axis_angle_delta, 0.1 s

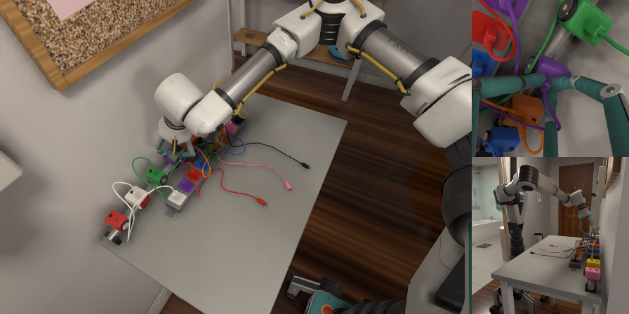R 698 -129 87, 40 -9 -91, 92 3 40, 2, tips 0 -12 197, 2 4 200, -5 4 200. Base. Camera 277 201 681, 32 -53 -79, -88 -47 -4

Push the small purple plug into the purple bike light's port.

position: 0.3 0.0 -0.1; rotation: -0.12 0.99 0.01 0.8; gripper: 3.9; thumb: 0.0 1.9 -0.7; index: -3.4 -2.3 -2.1; middle: 3.5 -2.1 -2.0
base: 0.0 0.0 0.0
